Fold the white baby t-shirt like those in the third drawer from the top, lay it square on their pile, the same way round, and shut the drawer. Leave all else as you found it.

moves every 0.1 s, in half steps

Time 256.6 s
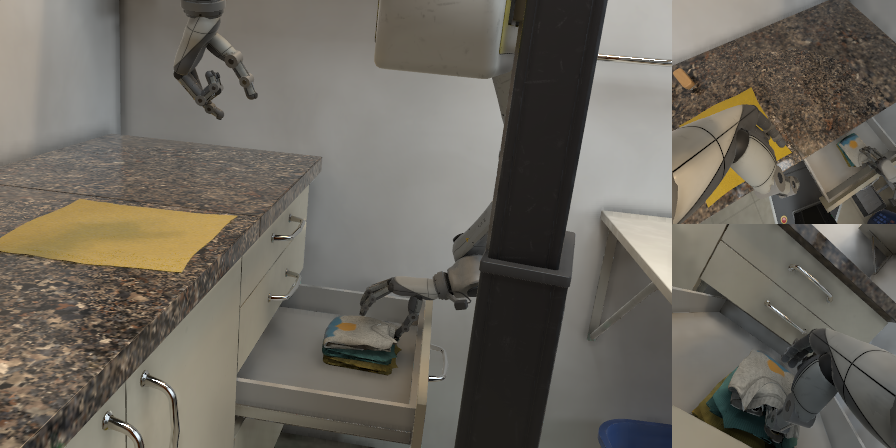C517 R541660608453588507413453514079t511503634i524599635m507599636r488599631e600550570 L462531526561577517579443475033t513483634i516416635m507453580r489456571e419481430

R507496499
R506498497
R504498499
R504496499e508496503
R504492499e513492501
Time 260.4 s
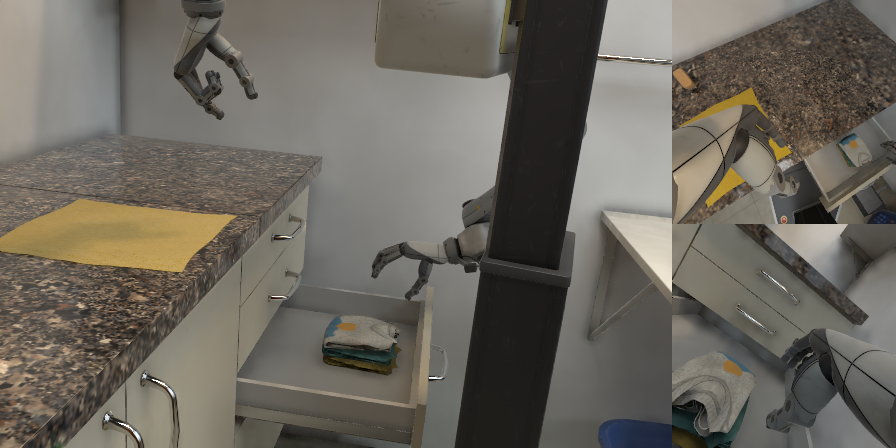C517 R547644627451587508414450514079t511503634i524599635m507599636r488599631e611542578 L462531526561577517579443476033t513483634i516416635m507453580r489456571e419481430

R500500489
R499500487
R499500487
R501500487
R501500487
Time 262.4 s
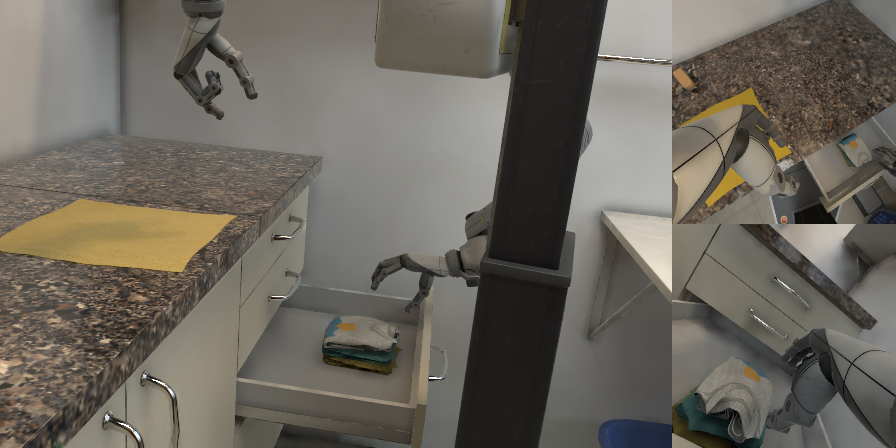C517 R546647615450586508415449514079t511503634i524599635m507599636r488599631e611543570 L462531526561577517579443475033t513483634i516416635m507453580r489456571e419481430

R501506490
R501506490
R501506490
R501506490500500503500
R501508490
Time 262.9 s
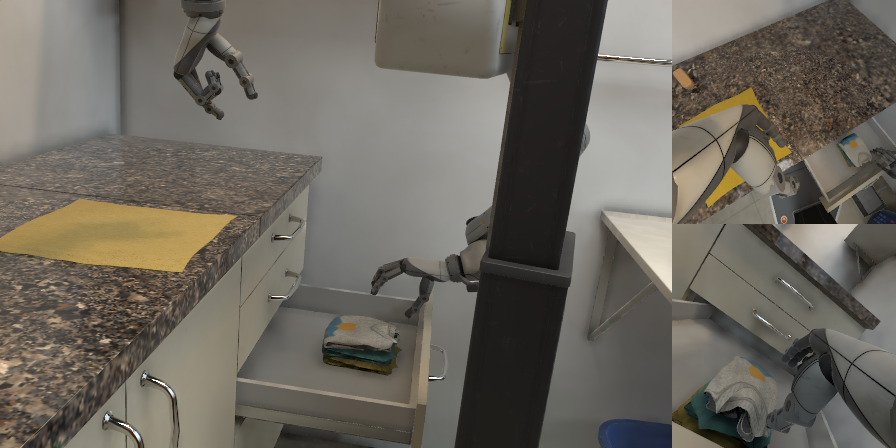C517 R546649613449586508416448514079t511503634i524599635m507599636r488599631e609545569 L462531526561577517579443475033t513483634i516416635m507453580r489456571e419481430

R500508492
R501508493501500501500
R500508494501500504500
R501510493
R503510494
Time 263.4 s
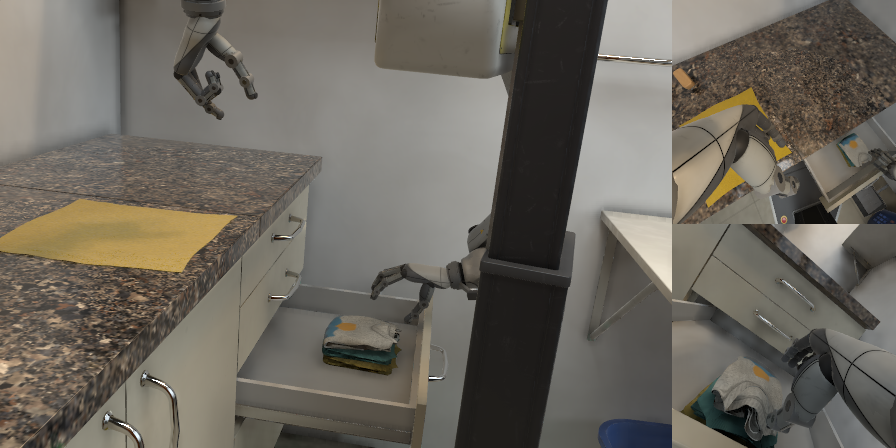C517 R546652611447584509417446514079t511503634i524599635m507599636r488599631e606547569 L462531526561577518579443475033t513483634i516416635m507453580r489456571e419481430

R501510496501498501500
R501510496500498503500
R501510496500500503500
R500510497
R499510499
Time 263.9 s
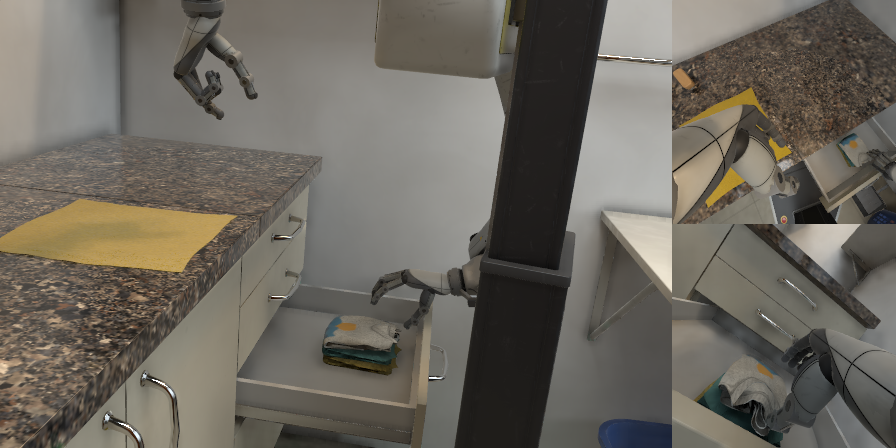C517 R546655610445583509418445514079t511503634i524599635m507599636r488599631e601549572 L462531526561577517579443476033t513483634i516416635m507453580r489456571e419481430

R499510499
R499510499501500501500
R497510500
R497510500500500500500
R494510500
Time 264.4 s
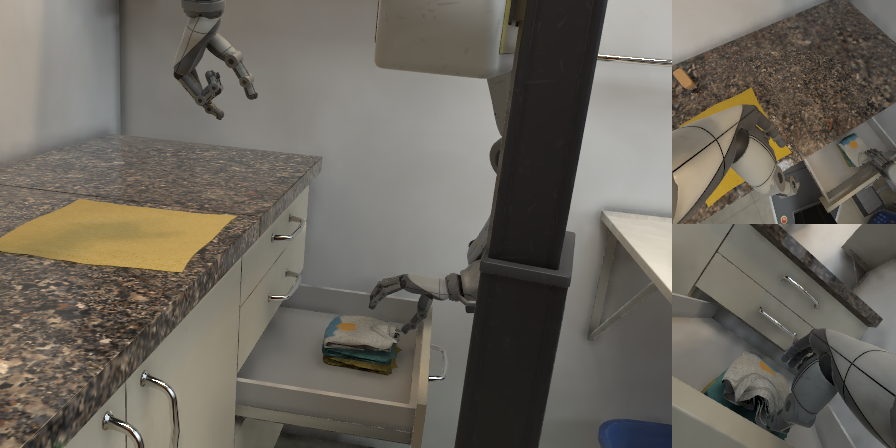C517 R545658610445583509418444513079t511503634i524599635m507599636r488599631e596551575 L462531526561577518579443476033t513483634i516416635m507453580r489456571e419481430

R494508500
R492506500
R493506501
R493506501
R490504501
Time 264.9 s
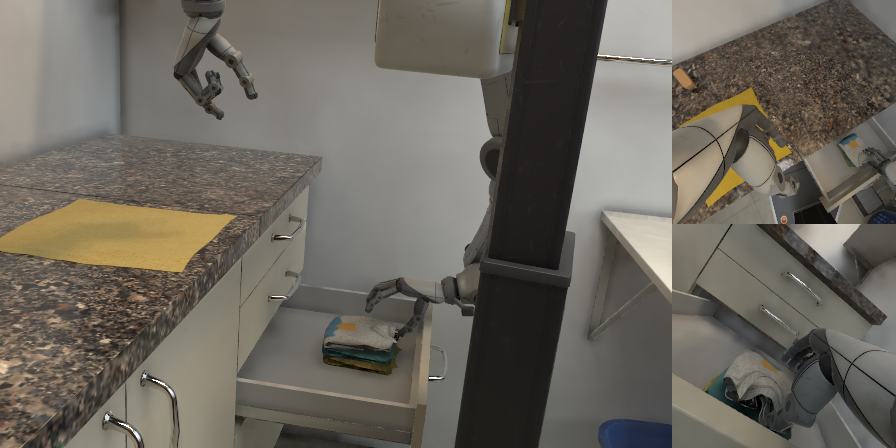C517 R543660610445583509418444513079t511503634i524599635m507599636r488599631e592552577 L462531526561577518579443475033t513483634i516416635m507453580r489456571e419481430

R490504501
R492504500
R490504501
R490504501
R490504501
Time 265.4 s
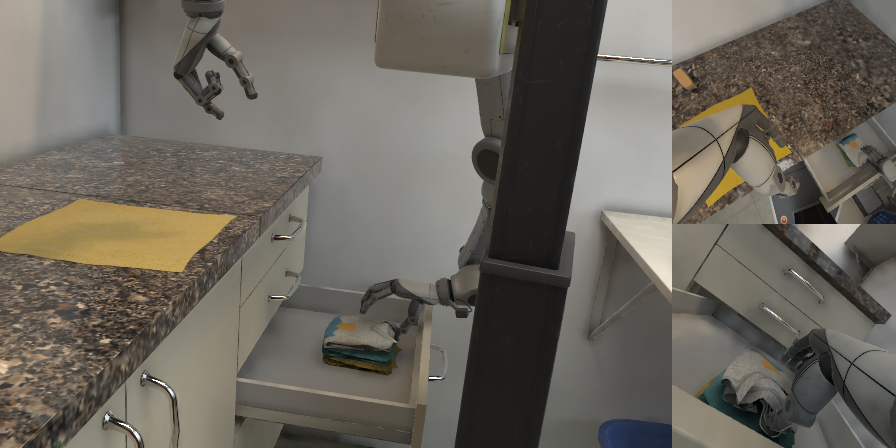C517 R540661611445583509418444513079t511503634i524599635m507599636r488599631e589553579 L462531526561577518579443475033t513483634i516416635m507453580r489456571e419481430

R493504501
R493502501
hold
hold
hold
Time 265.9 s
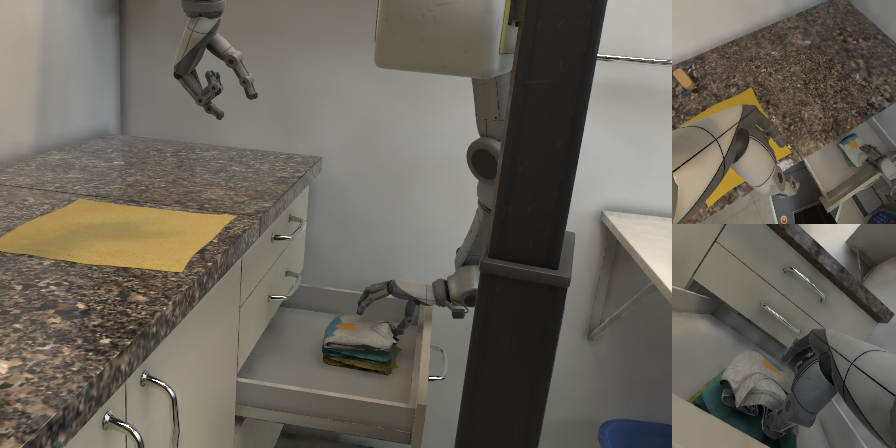C517 R539662611445583509418444513079t511503634i524599635m507599636r488599631e587553580 L462531526561577517579443475033t513483634i516416635m507453580r489456571e419481430

R500500500
hold
R500500503
R499500504
R499502507
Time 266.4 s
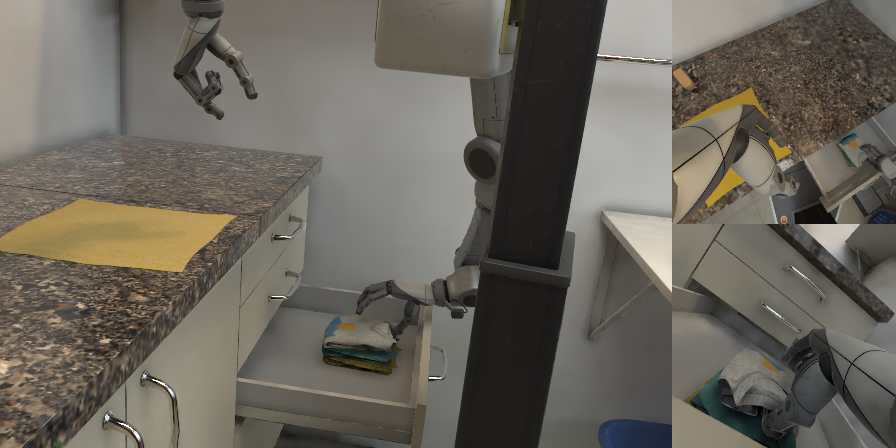C517 R538662612445583509418444513079t511503634i524599635m507599636r488599631e586554581 L462531526561577518579443475033t513483634i516416635m507453580r489456571e419481430

R500502508
R499502510
R501502510e466498543
R500500508e465498538
R499498510500498500500e476502516
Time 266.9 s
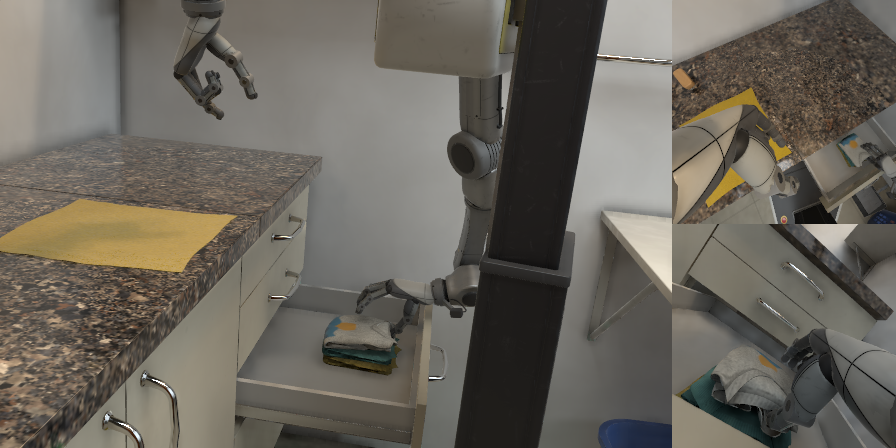C517 R538663615445583509418444513079t511504634i524599635m507599636r488599631e579553589 L462531526561577518579443476033t513483634i516416635m507453580r489456571e419480430

R497498508t500499500e484506493
R497496511501500501500e482510482
R504498510500500500500t500499500e479512482
R507500507e484506499
R506500506e493498516
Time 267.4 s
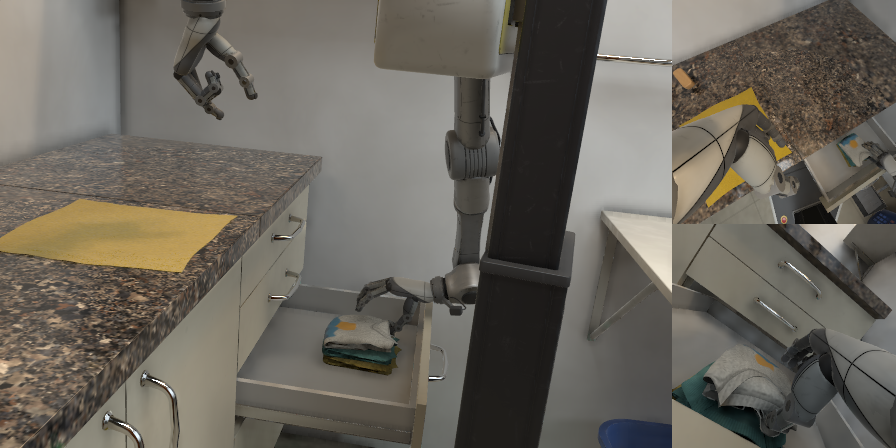C517 R538663617444583509418444513079t511503634i524599635m507599636r488599631e574555587 L462531525561577518579443476033t513483634i516416635m507453580r489456571e419481430

Re496496516
hold
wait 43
Rt500501500
hold
hold
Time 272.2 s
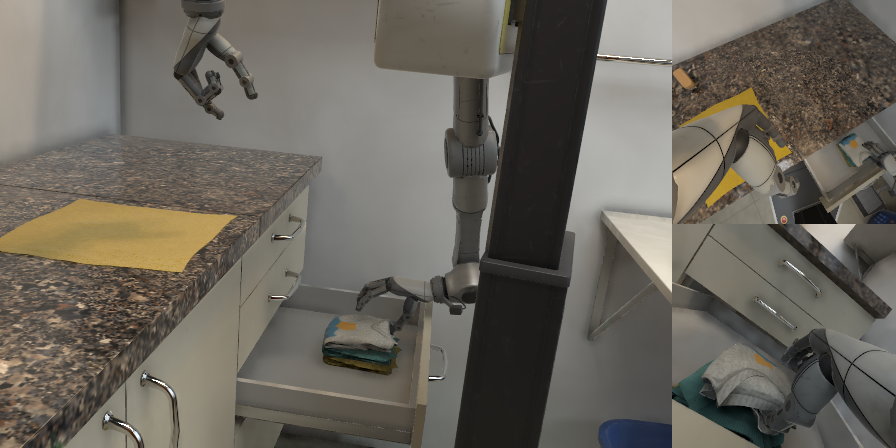C517 R538663618445583508418444513079t511504634i524599635m507599636r488599631e574555589 L462531526561577517579443475033t513483634i516416635m507453580r489456571e419481430

Rt500499500e500504483
R500498500e500514455 L501498499
Re500522438
Re498526436 Le499506499
R501498499e500528438 Le497508500
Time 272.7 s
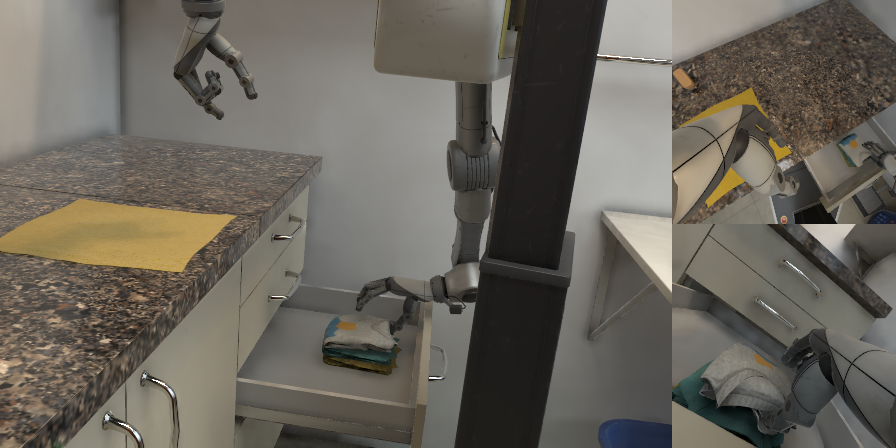C517 R538663618445583508418444513080t511503634i524599635m507599636r488599631e574559578 L462531526561577518579443476033t513483634i516416635m507453580r489456571e419481430

Re500530441 L501496499e497508500
Re500530443 Le497510500
Re500532446 Le496510501
Re500534449 Le496512501
R501498499e501534450 Le496514501
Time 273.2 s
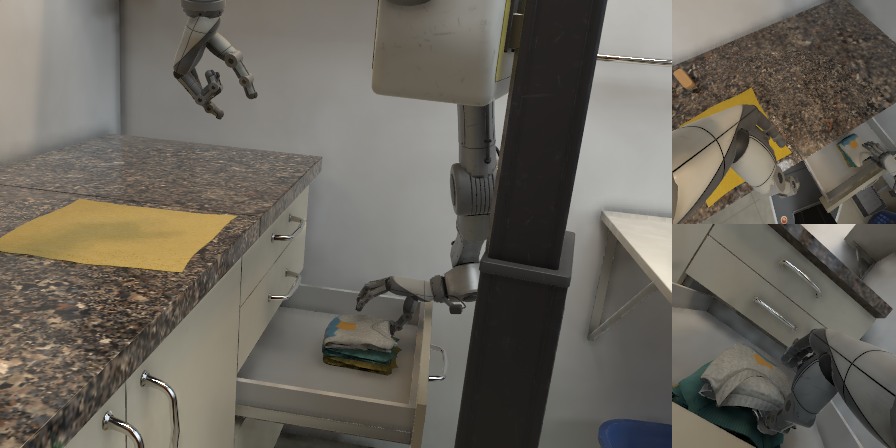C517 R538663618445583508418444513080t511503634i524599635m507599636r488599631e575567563 L462531526561577518579443476033t513483634i516416635m507453580r489456571e418484430

Re500536455 Le496514501
Re500536458 Le497514503
Re501534462 Le497516503
Re500534466 Le497514503
Re500532469 Le497514503
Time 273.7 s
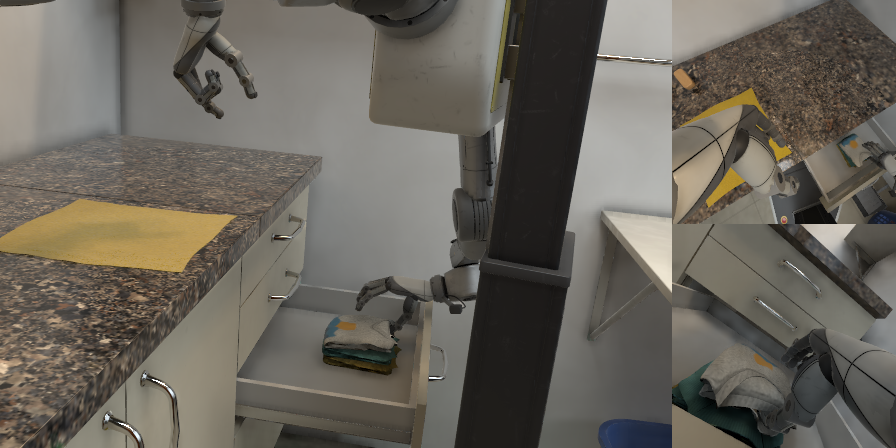C517 R538662618445583508418444513080t511503634i524599635m507599636r488599631e575577552 L462531525561577518579443476033t513483634i516416635m507453580r489456571e417487431

Re501532473 Le499514501
Re501528476 Le499514501
Re500526480 Le499514501
Re500522483 L501500499e499512501
Re500520486 Le500510500
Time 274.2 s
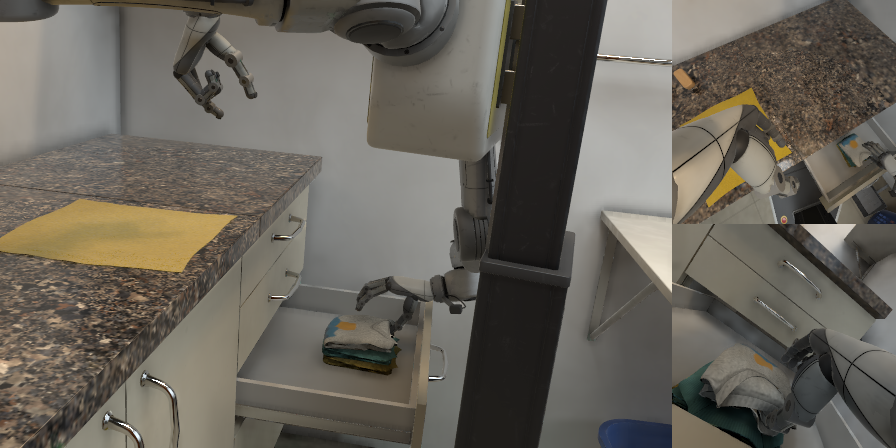C517 R538662618445583508418444513080t511503634i524599635m507599636r488599631e576584546 L462531525561577518579443475033t513483634i516416635m507453580r489456571e417491432

hold
Re499512493 L503500500e500506500
hold
hold
hold
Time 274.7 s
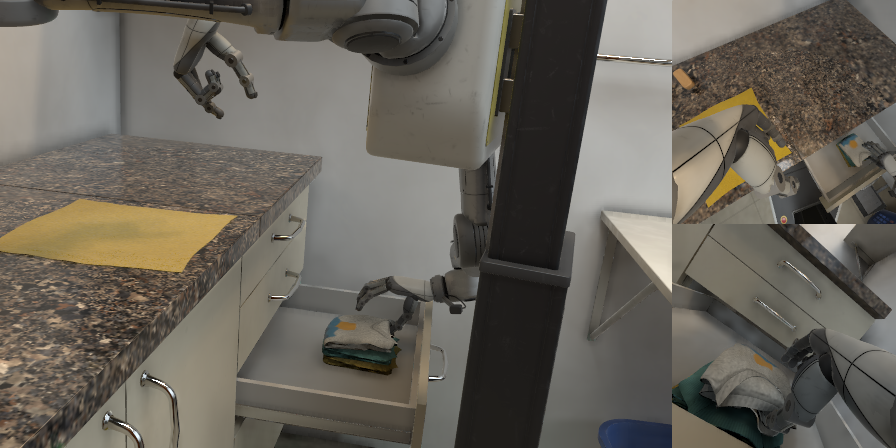C517 R538662618445583508418444513080t511503634i524599635m507599636r488599631e575587544 L462531526561577518579443475033t513483634i516416635m507453580r489456571e417492432

hold
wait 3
R501502501
R501502504e513500504
R501500507e520498503
R503500506e518498504
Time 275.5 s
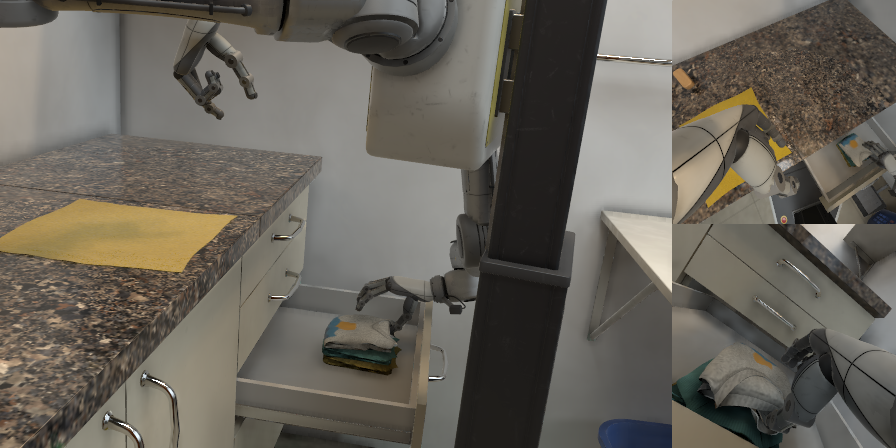C517 R538663618445583508418444513080t511503634i524599635m507599636r488599631e578587545 L462531526561577518579443475033t513483634i516416635m507453580r489456571e416492432

R503502506e516496507
R503502506500502500500e516496507
R503502506e516496507
R503502506e516498507
Rt500499500e511500506
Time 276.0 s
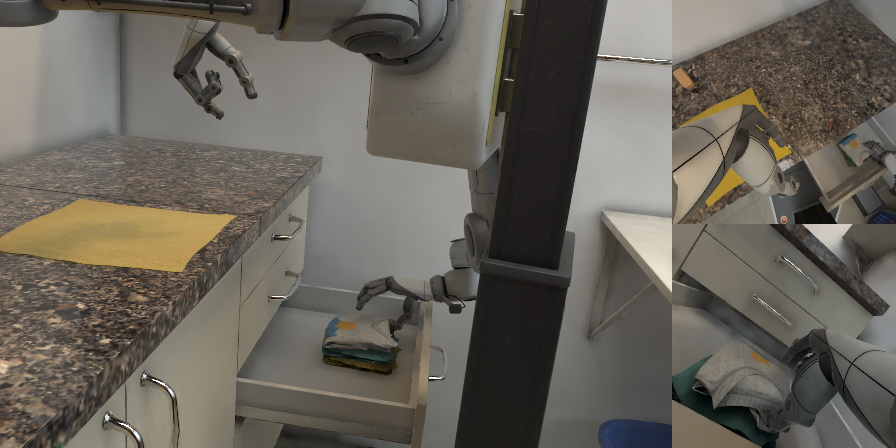C517 R539663620445583509418444514078t511504634i524599635m507599636r488599631e582586546 L462531525561577518579443475033t513483634i516416635m507453580r489456571e417492432

hold
R501500501
R504498501e511496503
R507498499t500497500e518494501
R510496496e520494500
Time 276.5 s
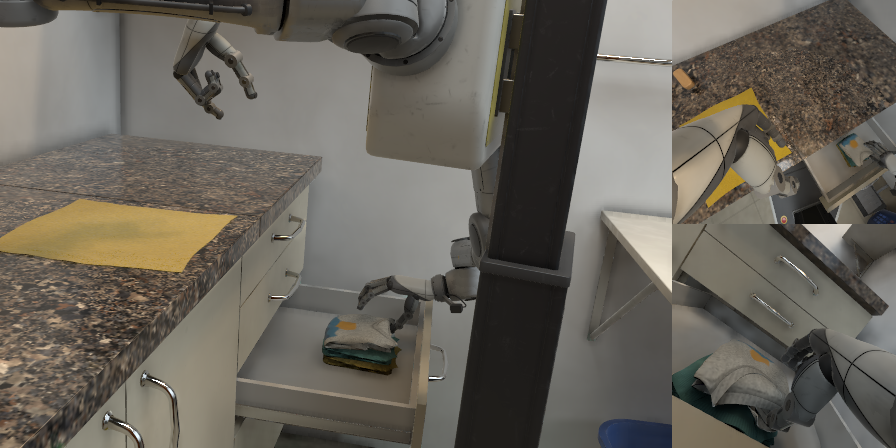C517 R539663620445583509418444514078t511504634i524599635m507599636r488599631e585585547 L462531526561577518579443475033t513483634i516416635m507453580r489456571e416492432

R511494494t500497500e517494497
R510494496e514496497
R511494497t500499500e514496497
R511492497t500501500e514494497
R510492496e513494496
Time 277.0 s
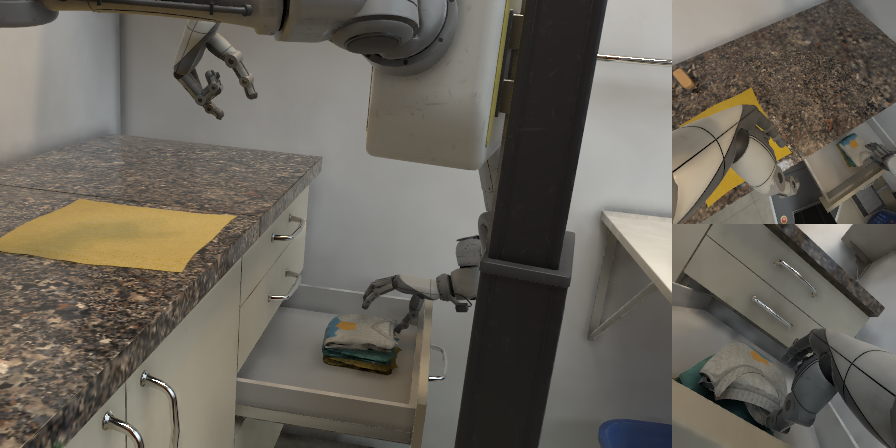C517 R542662619445583509418444514081t511502634i524599635m507599636r488599631e589584546 L462531526561577518579443475033t513483634i516416635m507453580r489456571e416492432

R510492496e513494496
R510492496e513496496
R510492496e513494496
R508492497e513494496
R508490497e513494496
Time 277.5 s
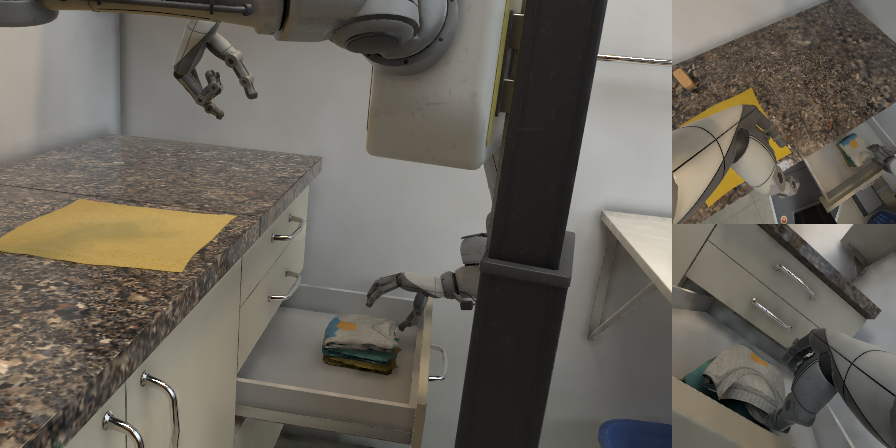C517 R544660619445583509418444514080t511503634i524599635m507599636r488599631e592582545 L462531526561577518579443475033t513483634i516416635m507453580r489456571e416492432

R507488496e514494494
R504488496e513494493
R504488496501500499500e513494493
R503488494500500497500e514492491
R501488496500500497500e514492491
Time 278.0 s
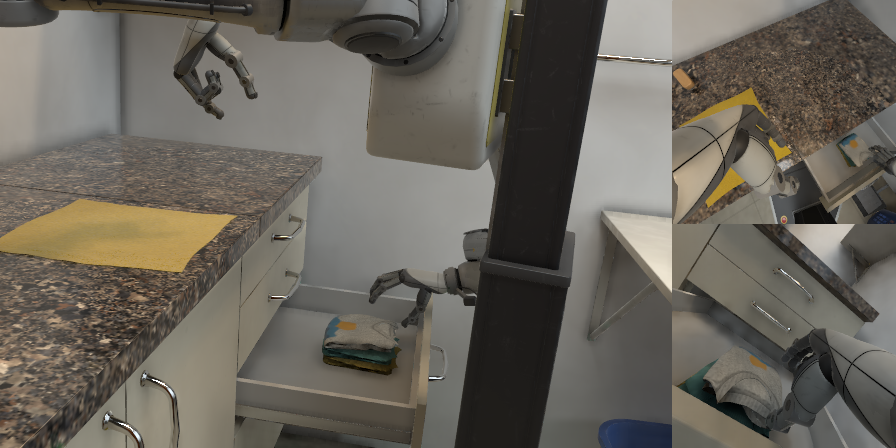C517 R546657618446584509417445514080t511503634i524599635m507599636r488599631e596580542 L462531526561577518579443475033t513483634i516416635m507453580r489456571e416492432

R500488494500500497500e513494493
R500488494500500497500e511494491
R500488494500500497500e511492491
R500488494e513492493
R501488496500500497500e513492493
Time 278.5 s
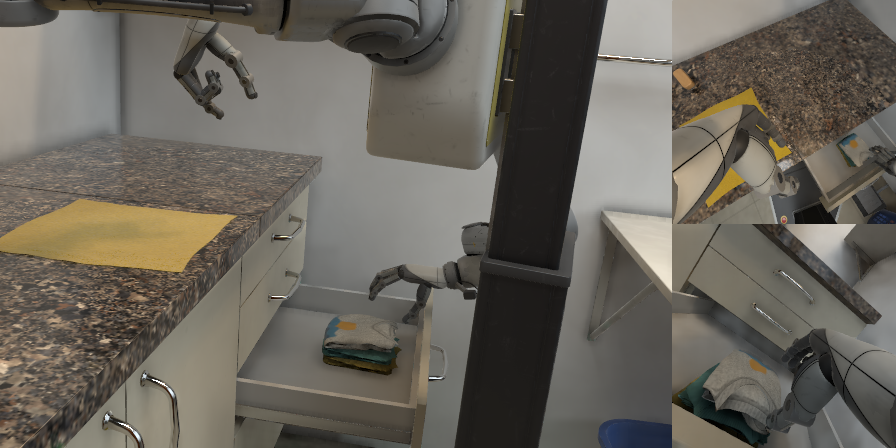C517 R545654616448585509416448514080t511503634i524599635m507599636r488599631e600578540 L462531526561577518579443475033t513483634i516416635m507453580r489456571e416492432

R500488494e513492493
R500488494499500499500e513492493
R500490494499500499500e514492494
R499490496500500497500e517492497
R500492497e516492499
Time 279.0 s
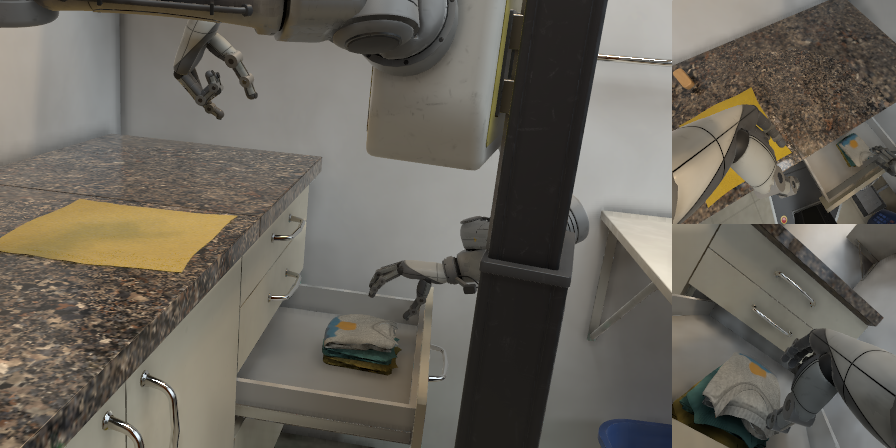C517 R545651615451587508415450514080t511503634i524599635m507599636r488599631e604576538 L462531526561577518579443475033t513483634i516416635m507453580r489456571e416492432

Re510494501
R501498499
hold
hold
hold
R499500496
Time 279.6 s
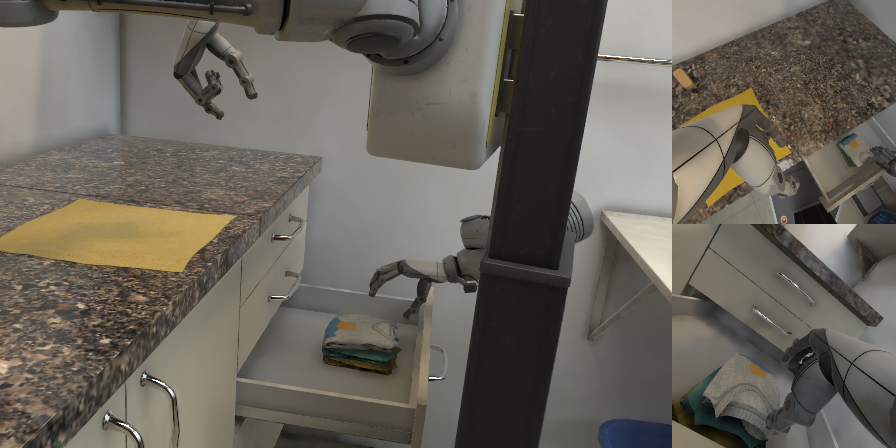C517 R545651615451587508414450514080t511503634i524599635m507599636r488599631e605575539 L462531526561577518579443475033t513483634i516416635m507453580r489456571e417492432

R497500494e511494503
R494498492e514492503
R496498490e511494500
R494498489e506496497
R494500492e504498499
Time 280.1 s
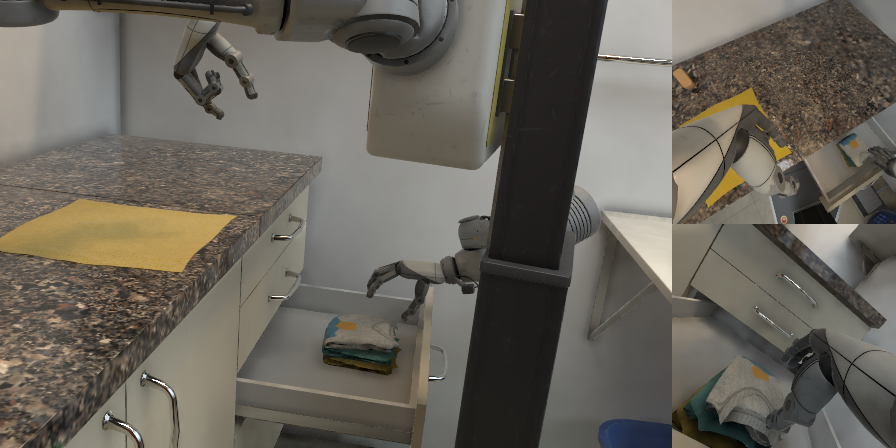C517 R544651613451587508414450514080t511503634i524599635m507599636r488599631e607573538 L462531526561577518579443475033t513483634i516416635m507453580r489456571e417492432

R493500490e504498499
R493500490e504498499
R496498490e504496499
R496498490e504496499
R493498490e504498499
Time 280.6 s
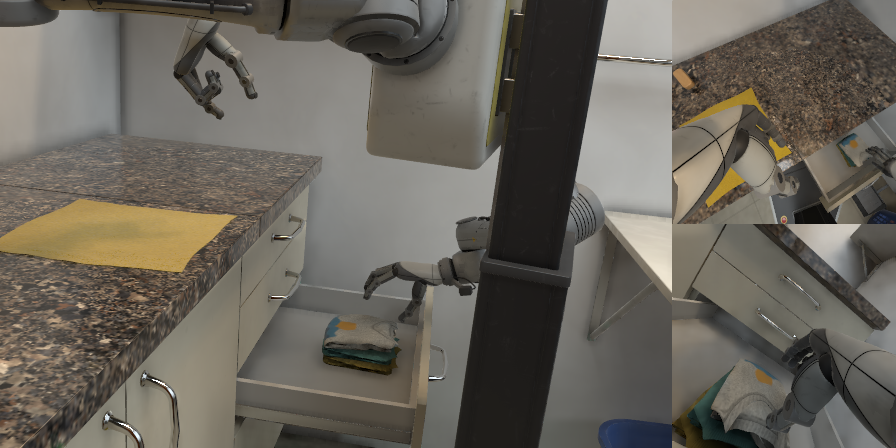C517 R542651610451587508414450514080t511503634i524599635m507599636r488599631e609572537 L462531526561577518579443475033t513483634i516416635m507453580r489456571e417492432

R493500490
R493500490500498500500
R493500490e504498501
R494498492e507496501
R494498492e506496500
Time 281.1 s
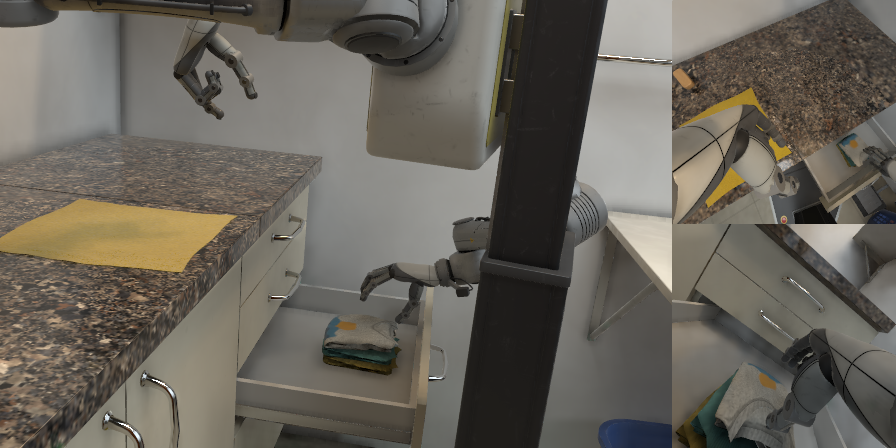C517 R540651608451587508414450513080t511503634i524599635m507599636r488599631e610572537 L462531526561577518579443475033t513483634i516416635m507453580r489456571e416492432

R493500490e504496499
R493500490e504498499
R494500492e504498499
R494500492e503498500
R493500490e503498500
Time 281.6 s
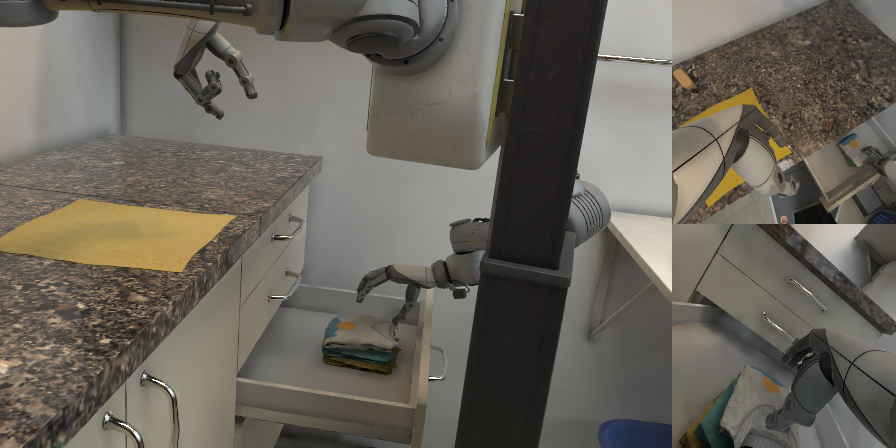C517 R538651606451587508414450513080t511503634i524599635m507599636r488599631e611571536 L462531526561577518579443475033t513483634i516416635m507453580r489456571e416492432

R493500490e503498500
R494500492e503498500
R494502492e504498501
R493504493e504498504
R493504493e506498506
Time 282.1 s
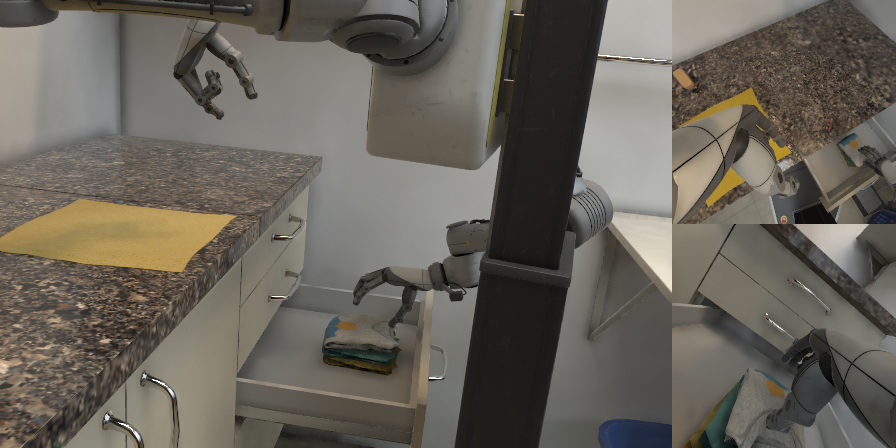C517 R535652603451587508414450513080t511503634i524599635m507599636r488599631e612570536 L462531526561577518579443475033t513483634i516416635m507453580r489456571e417492432

R494502492e507498507
R494502492e509498506
R494504492e506498506
R494506492e501500504
R494506492e500500503
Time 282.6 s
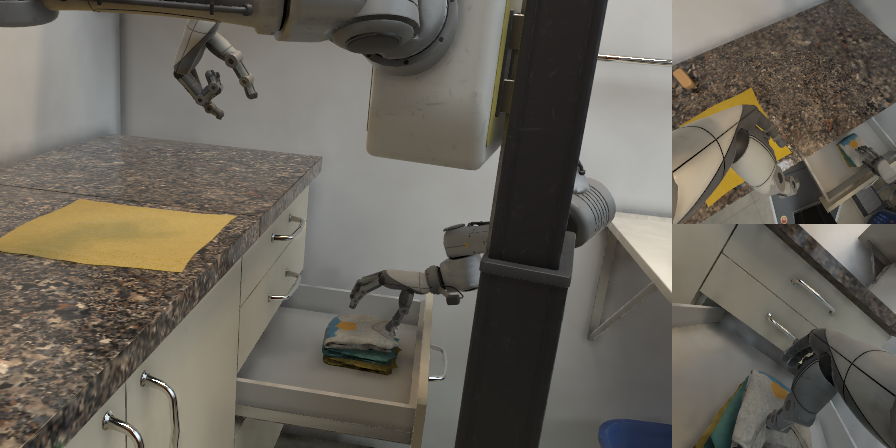C517 R534653602451587508414450513080t511503634i524599635m507599636r488599631e613569537 L462531526561577518579443475033t513483634i516416635m507453580r489456571e416492432

R493504493e500502503
R493504493e500500503
R494506494e500500506
R497508494e500502508
R499510496e501502510
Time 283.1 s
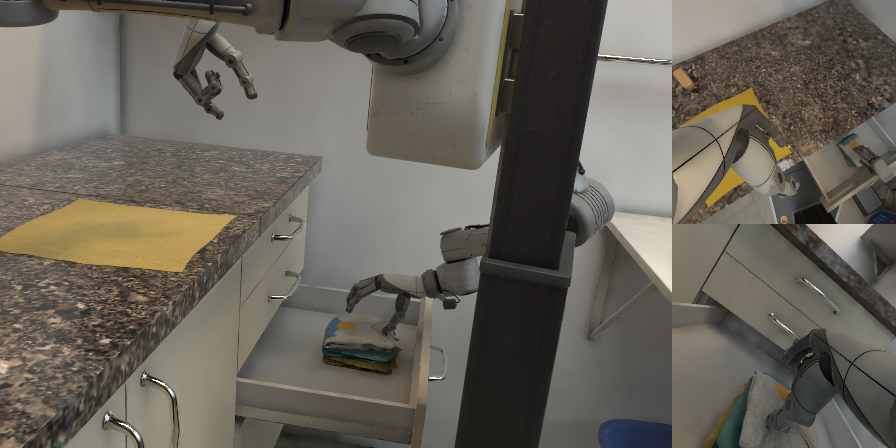C517 R532656600451587508414450513080t511503634i524599635m507599636r488599631e613569539 L462531526561577518579443475033t513483634i516416635m507453580r489456571e417492432

R497510497e501502510
R499510499e500504508
R499510499e500504508
R500510497499500501500e499504510
R500510497e499502510
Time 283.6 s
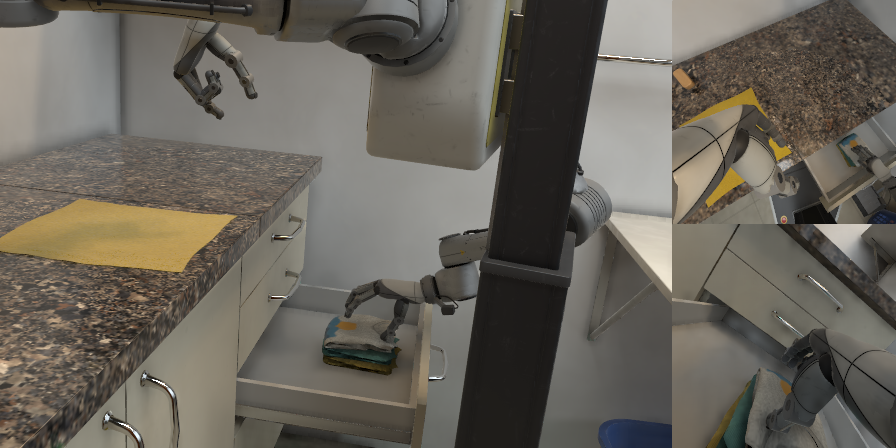C517 R531659599450587507414450514080t511503634i524599635m507599636r488599631e613570541 L462531526561577518579443475033t513483634i516416635m507453580r489456571e416492432

R499510499e499502510
R500510500e499504510
R501510499e500504508
R501510499e501502510
R501510499e503500514
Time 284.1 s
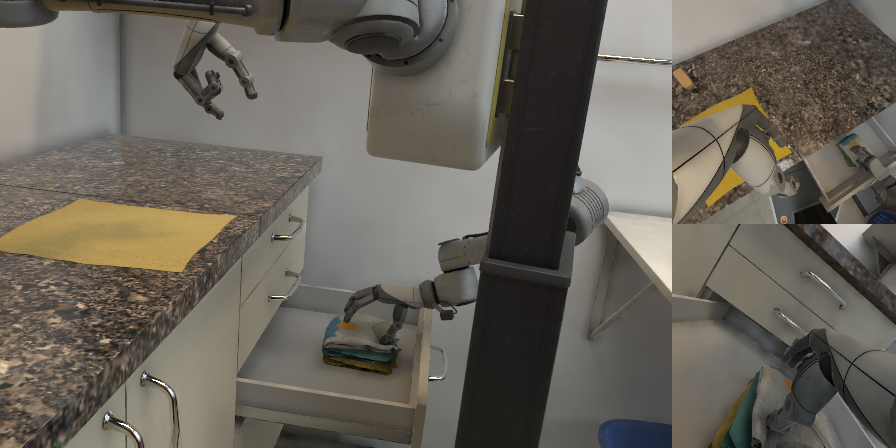C517 R531662599450587507415450513079t511503634i524599635m507599636r488599631e613571543 L462531526561577518579443475033t513483634i516416635m507453580r489456571e416492432

R503508500e504500513
Re501500507
hold
hold
Rt500498499
hold
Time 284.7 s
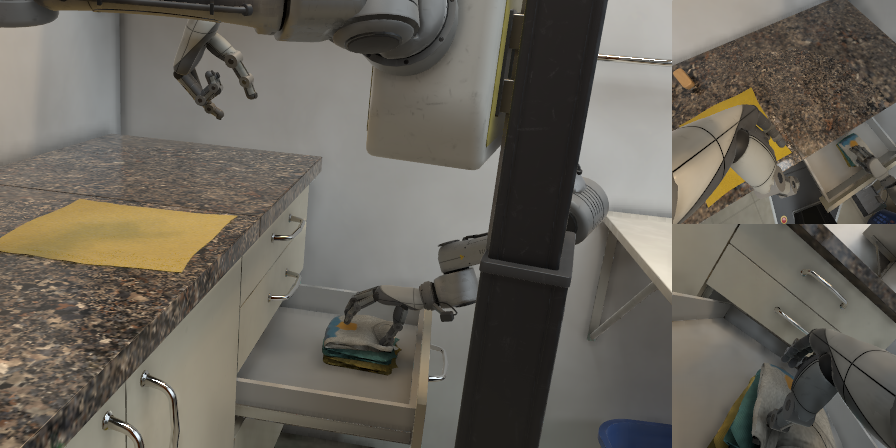C517 R531662599451587507414450514078t511505634i524599635m507599636r488599631e614571545 L462531526561577518579443475033t513483634i516416635m507453580r489456571e417492432

hold
Rt500497500
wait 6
Rt499497500
hold
hold
hold
Re504498507
R500500497e509496511
R500500494e509496511
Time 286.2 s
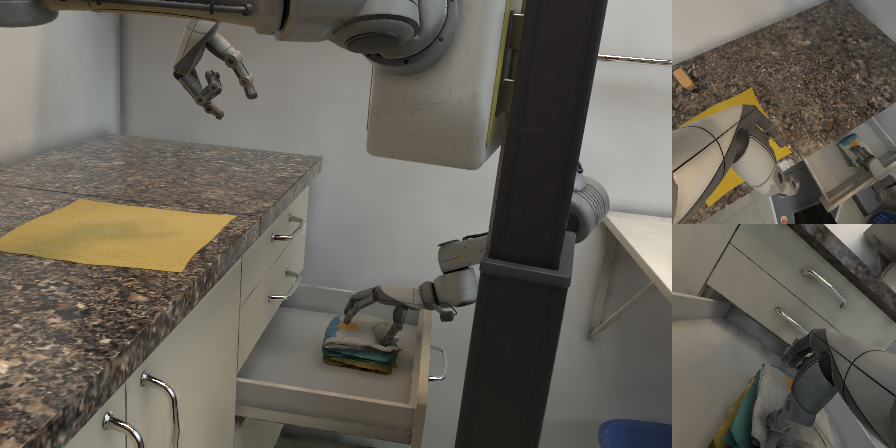C517 R531662599451587507414450513079t511504634i524599635m507599636r488599631e615570546 L462531526561577518579443475033t513483634i516416635m507453580r489456571e417492432

R500502494t499496500e509496508
R500502492e507496510
R500500492e509496508
R499502490t500497500e507496507
R500502492e506498508
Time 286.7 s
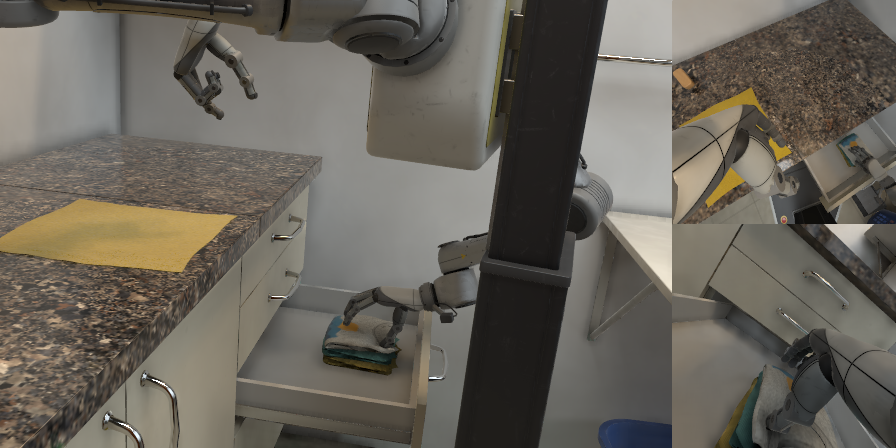C517 R531662597451587507414450513081t511502634i524599635m507599636r488599631e618569549 L462531526561577518579443475033t513483634i516416635m507453580r489456571e416492432

R500500492t500499499e504496507
R499500490e504498507
R499502490e504498507
R500502492e503498506
R500500492
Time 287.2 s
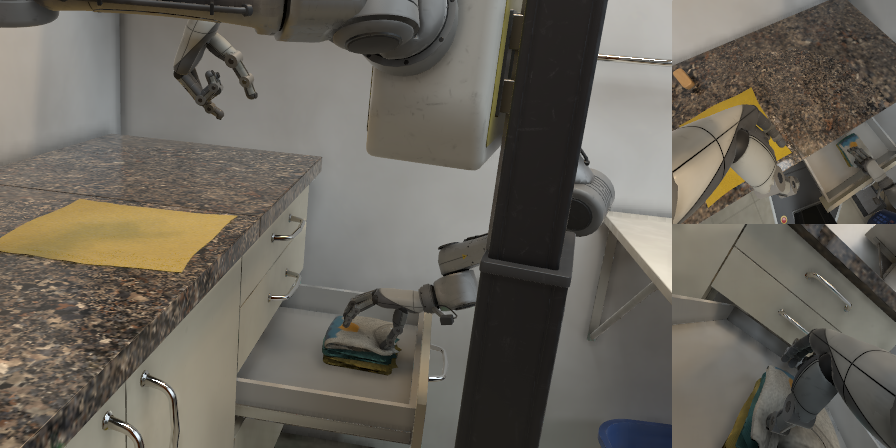C517 R531662595451587508414450513081t511502633i524599635m507599636r488599631e620567551 L462531526561577518579443475033t513483634i516416635m507453580r489456571e417492432

R499500493t500499500
R500500494t500500501
hold
hold
hold
hold
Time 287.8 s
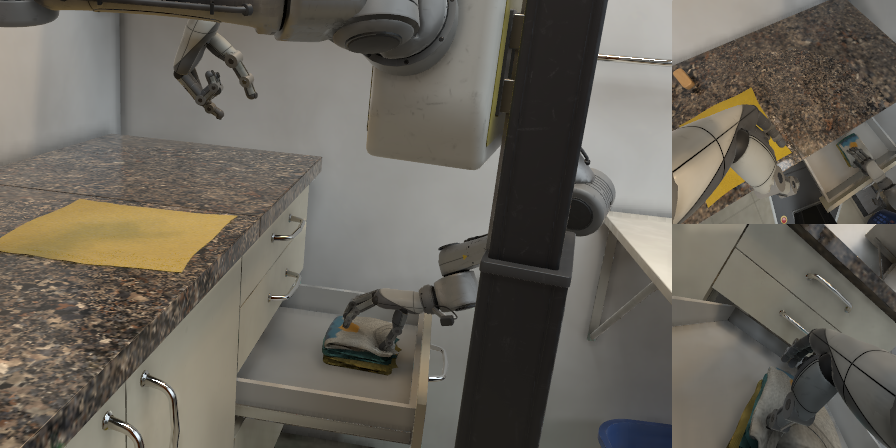C517 R531662595451587507414450513080t511503634i524599635m507599636r488599631e620567551 L462531526561577518579443475033t513483634i516416635m507453580r489456571e417492432

R500494500t500500499
R500488500e513492510
R501478499e520484511
R503468500e524480507
R506462503e527476504
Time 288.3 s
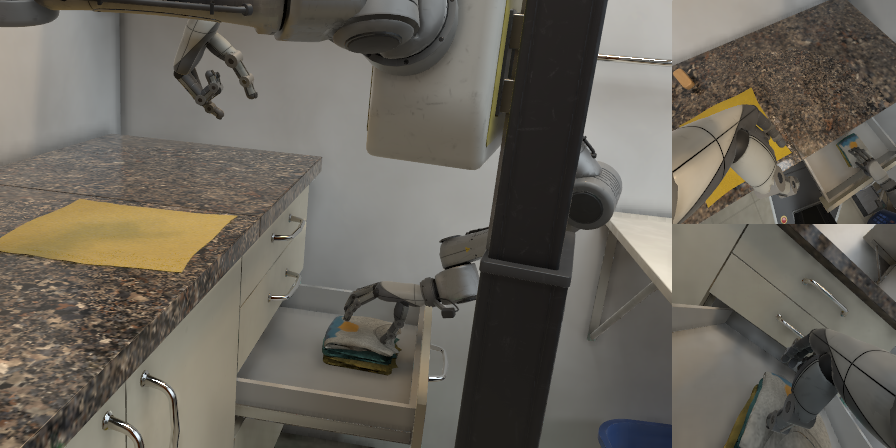C517 R531657595451587507414450514080t511503633i524599635m507599636r488599631e623564552 L462531526561577518579443475033t513483634i516416635m507453580r489456571e416492432

R510462504501500501500e527476507
R514464511
R521468518
R527470527
R533472530
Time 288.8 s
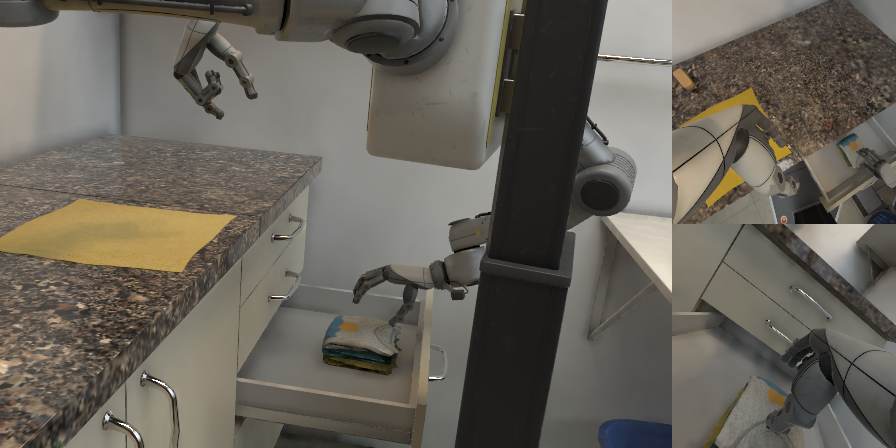C517 R536648600450587508415450513080t511503633i524599635m507599636r488599631e630558555 L462531526561577518579443475033t513483634i516416635m507453580r489456571e417492432

R535474532
R537476534
R537480534
R535482530e514484514
R534484528
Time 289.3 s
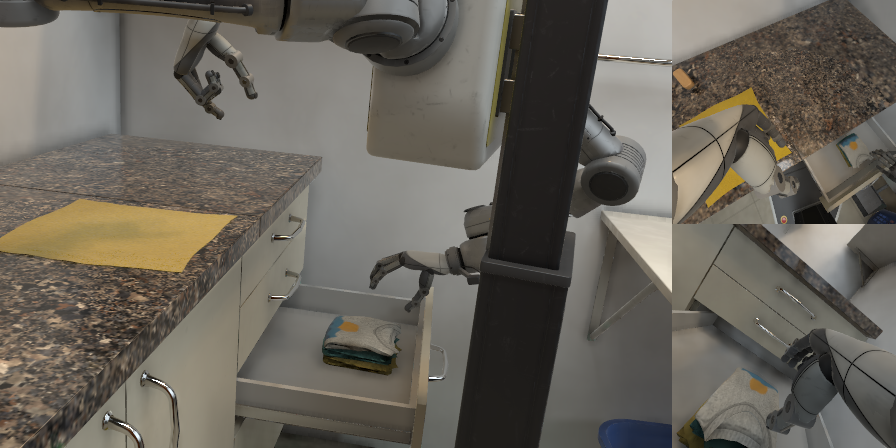C517 R545643608450586508415450513080t511503633i524599635m507599636r488599631e634553558 L462531526561577518579443475033t513483634i516416635m507453580r489456571e417492432

R534484528
R535486527
R537486525
R538488527
R538490527
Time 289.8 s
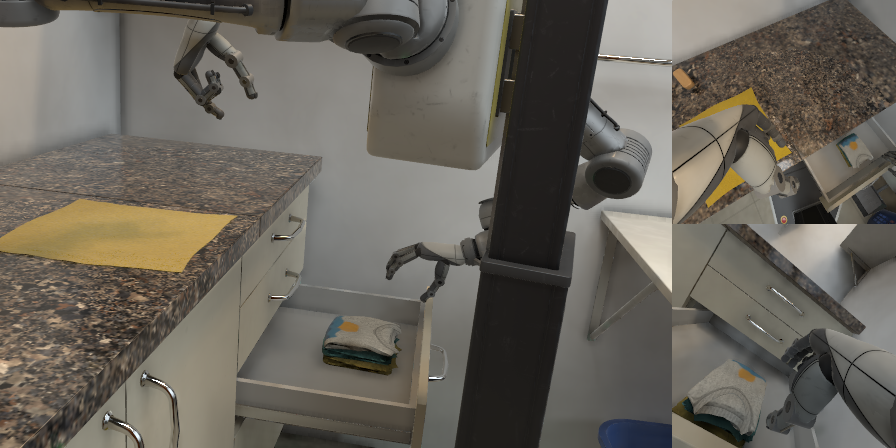C517 R555639616450586508415450513080t511503633i524599635m507599636r488599631e637550559 L462531526561577518579443475033t513483634i516416635m507453580r489456571e417492432

R534492525
R530494521e506492514
R521496515
R514498508
hold
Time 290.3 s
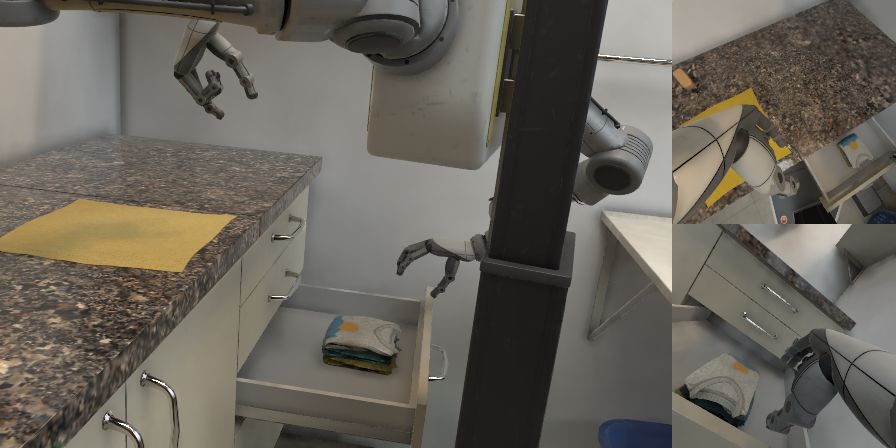C517 R561639621450586508415450513080t511503633i524599635m507599636r488599631e638549562 L462531526561577517579443475033t513483634i516416635m507453580r489456571e417492432

hold
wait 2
R506498500t501504500i500498500m500498499r500498500
R510498501t501507501i500494500m500495500r500495500
R517500503500500497500r500495500
R523500503t501506500i500494500m500495500r500495500
